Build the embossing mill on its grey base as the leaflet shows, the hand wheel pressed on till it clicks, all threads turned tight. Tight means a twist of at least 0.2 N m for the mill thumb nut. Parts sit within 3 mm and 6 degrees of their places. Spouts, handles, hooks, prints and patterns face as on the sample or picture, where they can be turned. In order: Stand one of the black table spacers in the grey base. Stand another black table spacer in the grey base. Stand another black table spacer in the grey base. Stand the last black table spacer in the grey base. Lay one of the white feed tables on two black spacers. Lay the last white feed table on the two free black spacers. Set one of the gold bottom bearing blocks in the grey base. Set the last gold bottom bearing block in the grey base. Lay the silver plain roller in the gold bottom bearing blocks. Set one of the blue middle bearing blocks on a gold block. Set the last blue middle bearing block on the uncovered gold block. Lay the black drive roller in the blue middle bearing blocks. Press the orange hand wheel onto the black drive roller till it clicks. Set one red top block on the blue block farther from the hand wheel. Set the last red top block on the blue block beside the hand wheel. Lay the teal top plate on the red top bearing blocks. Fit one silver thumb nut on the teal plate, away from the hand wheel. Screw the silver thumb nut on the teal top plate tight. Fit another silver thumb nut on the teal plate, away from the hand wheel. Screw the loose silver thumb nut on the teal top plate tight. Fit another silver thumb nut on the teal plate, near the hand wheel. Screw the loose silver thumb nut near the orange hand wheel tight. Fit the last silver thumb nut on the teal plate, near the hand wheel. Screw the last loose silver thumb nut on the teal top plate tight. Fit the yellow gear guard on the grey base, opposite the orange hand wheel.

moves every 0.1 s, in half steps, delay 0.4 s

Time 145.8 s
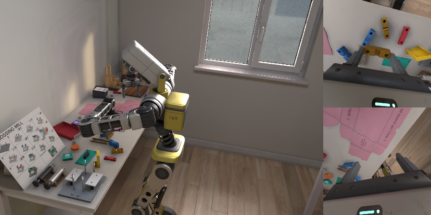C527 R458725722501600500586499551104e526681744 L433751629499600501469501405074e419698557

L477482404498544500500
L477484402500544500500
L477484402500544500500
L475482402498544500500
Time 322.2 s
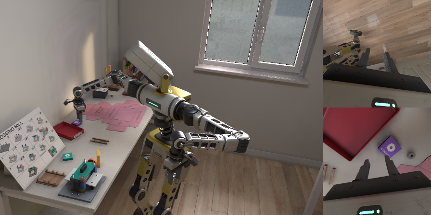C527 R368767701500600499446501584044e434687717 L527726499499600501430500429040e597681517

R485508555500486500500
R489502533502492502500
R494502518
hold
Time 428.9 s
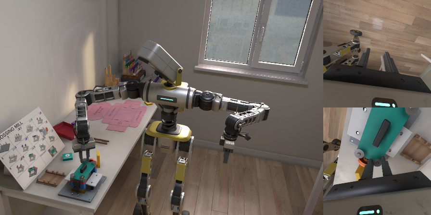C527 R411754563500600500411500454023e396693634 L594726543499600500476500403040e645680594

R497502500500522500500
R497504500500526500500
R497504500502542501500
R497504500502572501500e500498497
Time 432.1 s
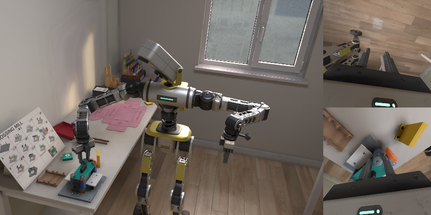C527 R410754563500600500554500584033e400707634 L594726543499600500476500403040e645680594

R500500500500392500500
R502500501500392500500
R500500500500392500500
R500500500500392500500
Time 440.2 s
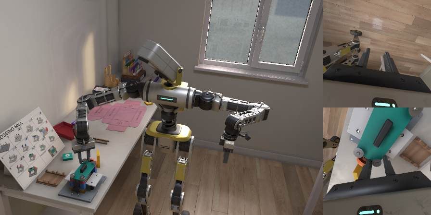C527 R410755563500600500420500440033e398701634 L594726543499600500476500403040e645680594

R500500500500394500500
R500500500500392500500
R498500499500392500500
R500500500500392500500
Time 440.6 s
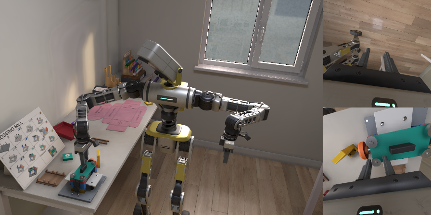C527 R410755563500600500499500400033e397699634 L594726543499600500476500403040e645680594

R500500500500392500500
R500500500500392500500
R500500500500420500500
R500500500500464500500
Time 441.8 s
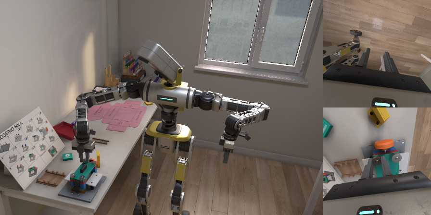C527 R410755563500600500598500481023e397698634 L594726543499600500476500403040e645680594

R500500500499590502500
R500500500500604500500e499498502
R500500500500606500500
R501500498500608500500
R501500498499608502500
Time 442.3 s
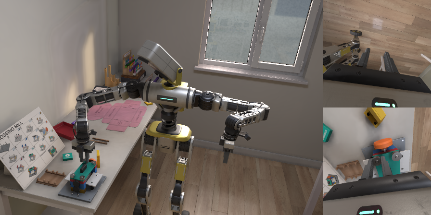C527 R410755563500600500590500456023e397698634 L594726543499600500476500403040e645680594

R501500498499608502500
R502500497500608500500
R502500497500608500500
R502500497497608500500
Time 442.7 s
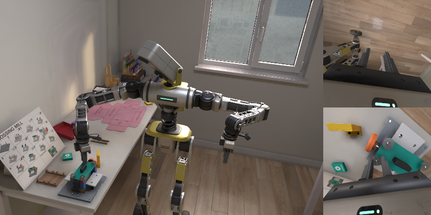C527 R410755563500600500530500405023e397699634 L594725543499600500476500403040e645680594

R502500494497608500500
R502500494498608499500
R500500493497608500500
R500500493499608502500e501502498
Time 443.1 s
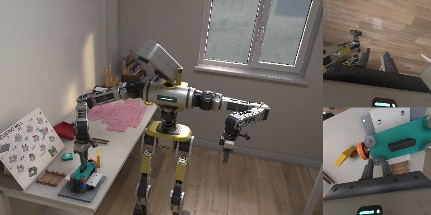C527 R410755564499600501460500409023e398700634 L594725543499600500475500403040e645680594

R500500493499608502500
R499500492497608500500
R499500492497608500500
R497500493498608503500
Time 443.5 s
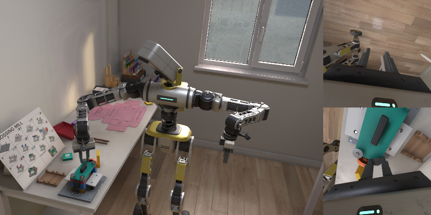C527 R410755564500600501403500477023e398702634 L594725543499600500475500403040e645680594

R496500492498608503500
R496500492498610503500
R495500494498610503500
R495500494499608502500e501502498
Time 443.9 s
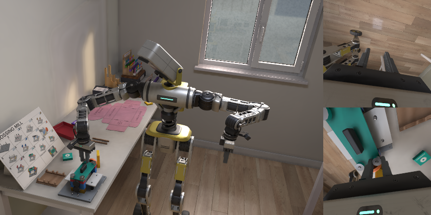C527 R411755564501600502417500556023e399704634 L594725543499600500476500403040e645680594

R495500494499608502500
R494500495499608502500
R495500496500608503500
R494500498500610503500
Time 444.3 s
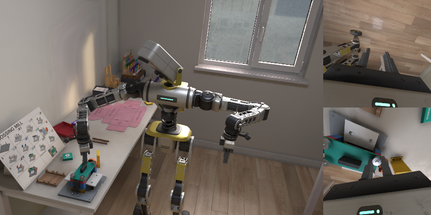C527 R411755564501600501485499599023e399705634 L594726543499600500476500403040e645680594

R494500498500610503500
R496500499500598503510
R496500499499558502500
hold
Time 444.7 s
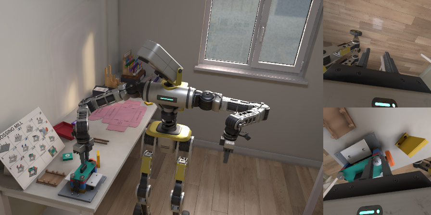C527 R411755563501600500562499578023e400708634 L594726543499600500476500403040e645680594

hold
R500500500502490501500
R500500500502450501500
R500500500500410500500
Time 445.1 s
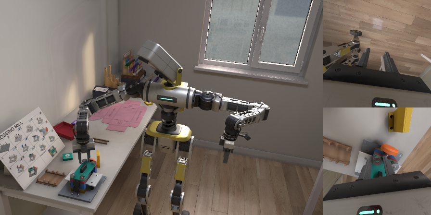C527 R410755563501600499595500533033e401709635 L594726543499600500476500403040e645680594

R500500500500394500500
R500500500500392500500
R500500500500392500500e493484500
R500500500500392500500
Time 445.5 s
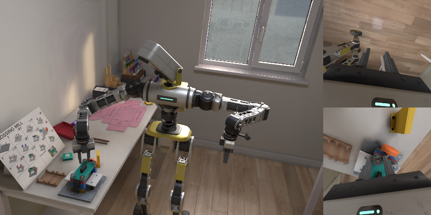C527 R410755563500600500583500556033e401708634 L594726543499600500476500403040e645680594

R500500500501392498500
R500500500501392498500
R500500500500394500500
R500500500500394500500
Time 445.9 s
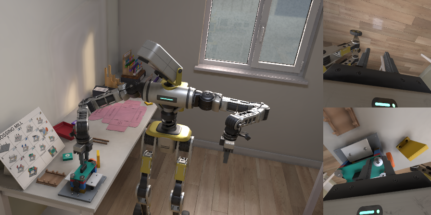C527 R410755563500600500526500597033e400706634 L594726543499600500476500403040e645680594

R500500500500392500500
R500500500500392500500
R500500500500392500500
R500498500500392500500
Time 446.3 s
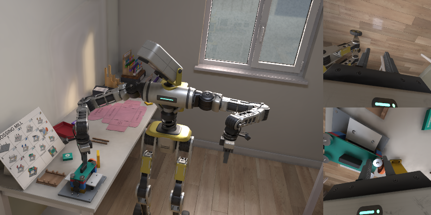C527 R410755563500600500439500579033e399704634 L594726543499600500476500403040e645680594

R500500500500392500500e496486499
R500500500500392500500
R500500500500392500500
R500500500500392500500
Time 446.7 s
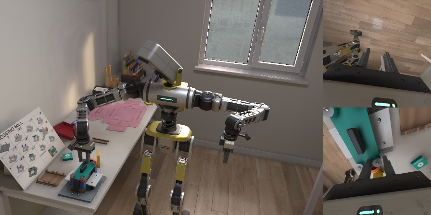C527 R410755563500600500400500508033e398703634 L594726543499600500476500403040e645680594

R500500500500392500500
R500500500500392500500
R500500500500392500500
R500500500500392500500
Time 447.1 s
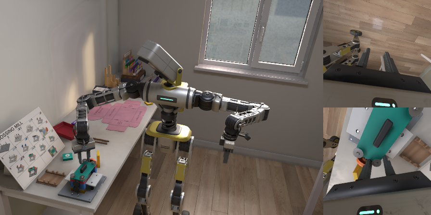C527 R410755563500600500426500432033e398700634 L594726543499600500476500403040e645680594

R500500500500392500500
R500500500500392500500
R500500500500392500500
R500500500500392500500
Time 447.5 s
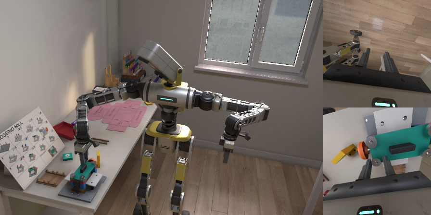C527 R410755563500600500500500400033e397700634 L594726543499600500476500403040e645680594

R500500500500392500500e497488500
R500500500500404500500
R500500500500444500500
R500500500500480500500
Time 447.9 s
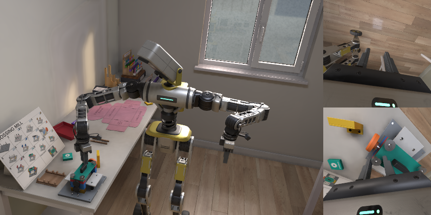C527 R410755563500600500573500432033e397699634 L594726543499600500476500403040e645680594

hold
hold
R500500500500502500480
hold
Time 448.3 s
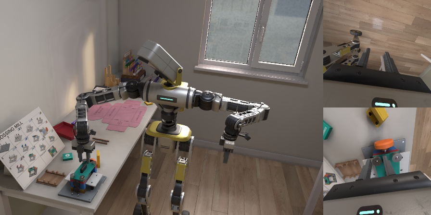C527 R410755563500600500598500481033e397697634 L594726543499600500476500403040e645680594

hold
hold
R500500500500510500500
R500500500500548500500
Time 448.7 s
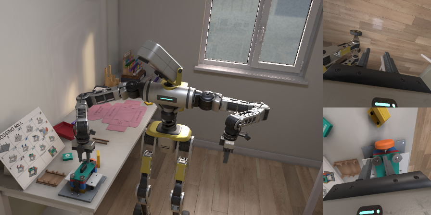C527 R410755563500600500598500482024e397697634 L594726543499600500476500403040e645680594

R500500500500584500500
R500500500500598500500
R500500500500600500500
R501500498500602500500
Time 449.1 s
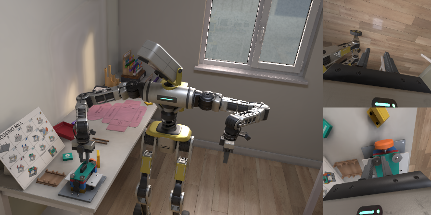C527 R410755563500600500596500474023e397698634 L594726543499600500476500403040e645680594

R501500498500602500500
R501500498500602500500
R502500497500602500500
R502500497500600500500e501500496
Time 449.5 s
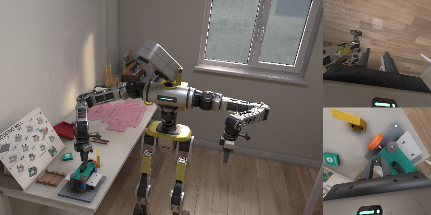C527 R410755563500600500553500415023e397699634 L594726543499600500476500403040e645680594

R502500497500600500500
R501500496500602500500
R502500494500602500500
R502500494499602502500
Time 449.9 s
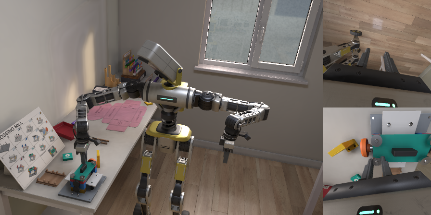C527 R410755564500600500488500401023e397700635 L594725543499600500475500403040e645680594

R500500493499602502500
R500500493497602500500
R500500493497602500500
R499500492497602500500
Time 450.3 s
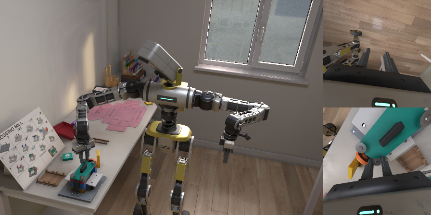C527 R410755564500600501416500445023e398701634 L594725543499600500476500403040e645680594

R499500492497602500500
R497500493499602502500e501502498
R497500493499602502500
R496500492498602503500
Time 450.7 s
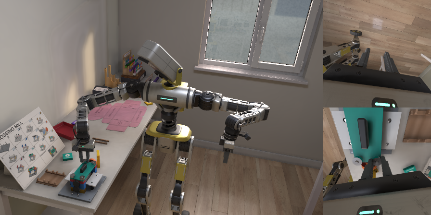C527 R411755564500600501402500519023e398703634 L594725543499600500476500403040e645680594

R495500494498598503500
R495500494499586502500
R495500494499572502500
R495500496499566502500
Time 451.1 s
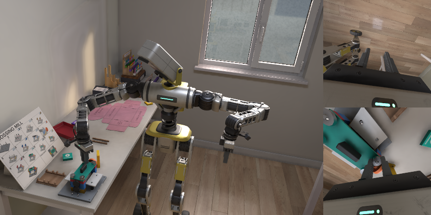C527 R411755564501600501444500583023e399704634 L594725543499600500476500403040e645680594

R495500496499566502500
R495500496499566502500
R495500496500566503500
R495500496500566503500e500500500
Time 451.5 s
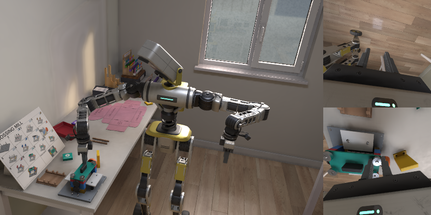C527 R411755564501600500502500600023e400706635 L594726543499600500476500403040e645680594

R495500496499566502500
R496500499499566502500
R496500499499562502500
R500500500500490500500
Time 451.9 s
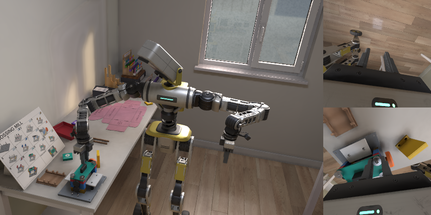C527 R411755563501600500550499587023e400707634 L594726543499600500476500403040e645680594

hold
hold
hold
hold
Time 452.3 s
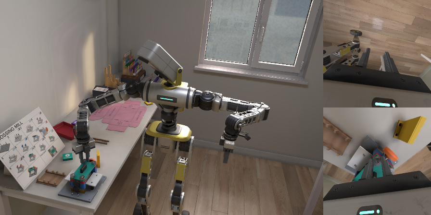C527 R411755563500600500579500561023e400708635 L594726543499600500476500403040e645680594

R500500500500496500511
hold
hold
hold
hold
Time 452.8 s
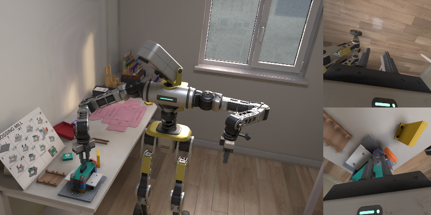C527 R411755563500600500571500570023e400707635 L594726543499600500476500403040e645680594

hold
R500492500
R500482500
R502468504500496500500
R503460510500488500500
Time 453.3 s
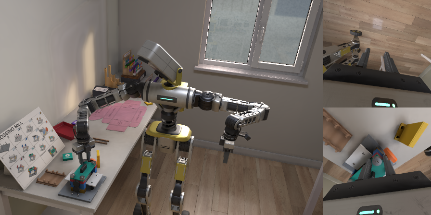C527 R411755563500600500570500571034e400707635 L594726543499600500476500403040e645680594

R508464520500476500500
R515472531500464500540
R520486544500450500500
R521500552500440500500
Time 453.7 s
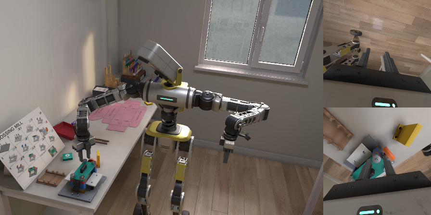C527 R411749564500600500567500574034e399705635 L594726543499600500476500403040e645680594

R523506556502436501500
R526506556502436501500
R524510552501440498500
R521516547501444498500
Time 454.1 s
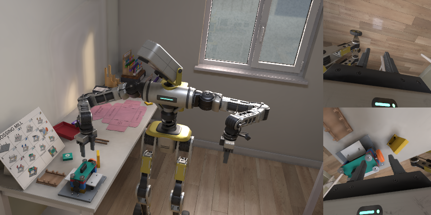C527 R415746573500600499536500593074e397700643 L594726543499600500476500403040e645680594

R516520536500456500500
R511520525500470500500
R507518515500484500500
R503516507
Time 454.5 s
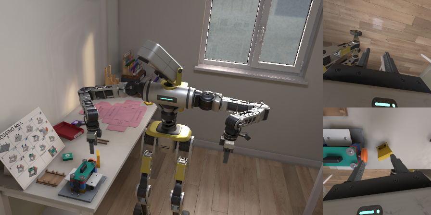C527 R420748585500600500490500599074e395693652 L594726543499600500476500403040e645680594

hold
hold
hold
hold
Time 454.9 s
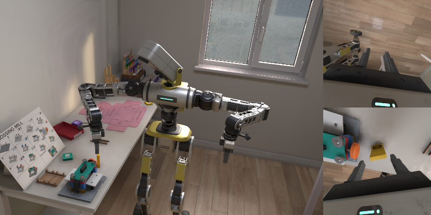C527 R422752589500600500475500597074e395690655 L594726543499600500476500403040e645680594

R500502500
hold
R500500500
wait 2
R500506500
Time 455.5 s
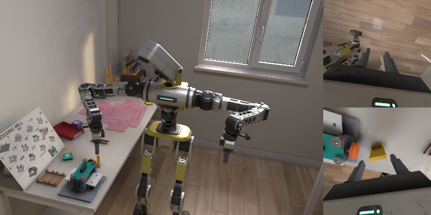C527 R422752589500600500476500597074e395690655 L594726543499600500476500403040e645680594

R497512500
R497522500
R497530500501500498500
R499534502
R499536502
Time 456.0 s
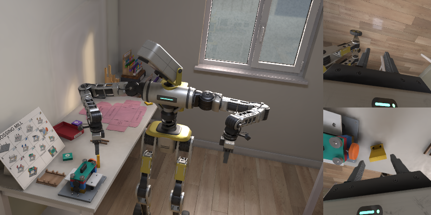C527 R422753589500600500476500597074e395690655 L594726543499600500476500403040e645680594

R500528500
R500518500
hold
R500502500
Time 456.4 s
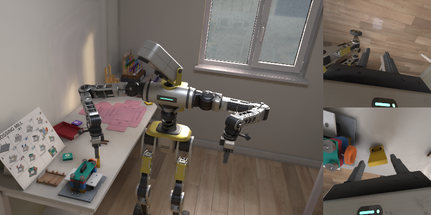C527 R421761589500600501476500597074e395693655 L594726543499600500476500403040e645680594

R500500500500500500470
hold
hold
hold
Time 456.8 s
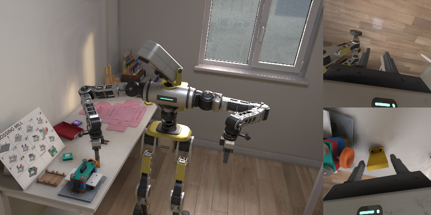C527 R421763589500600500476500597074e395694655 L594726543499600500476500403040e645680594

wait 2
R500490500
R501478498
R501460498
R500444500
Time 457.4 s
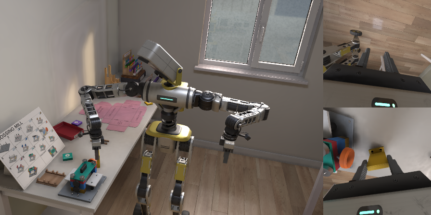C527 R421763589500600501476500597055e395694655 L594726543499600500476500403040e645680594

R500428500
R500420500
R500418497500498500500
R497422493500496500500
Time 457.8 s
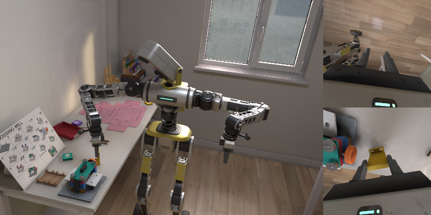C527 R421755589500600500476500597055e395691655 L594726543499600500476500403040e645680594

R495434476500488500500
R490450456500480500500e503538445
R485472432500470500500e507546426
R483488414500462500500e511532409
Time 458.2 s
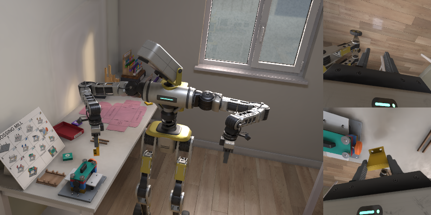C527 R421737588500600500474500597055e394687655 L594726543499600500476500403040e645680594

R481496403500458500500e512508408
R478498400499456502500e515494410
R476500399499454502500e521494412
R478502398497454500500e524486419
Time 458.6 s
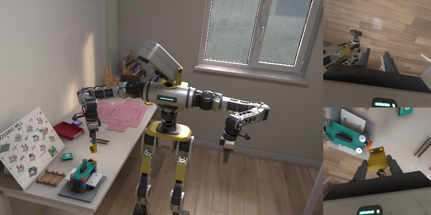C527 R418730574501600501454500589055e396695640 L594726543499600500475500403040e645680594

R478502398497454500500e531482416
R478500398499456502500e540482413
R479502399499456502500
R479506403497456500500
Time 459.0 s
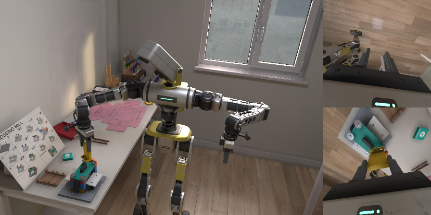C527 R414729555501600501429500571055e399695625 L594726543499600500476500403040e645680594

R481516417497462500500
R484528434499472502500
R489544457498482503500
R492558477498490503500
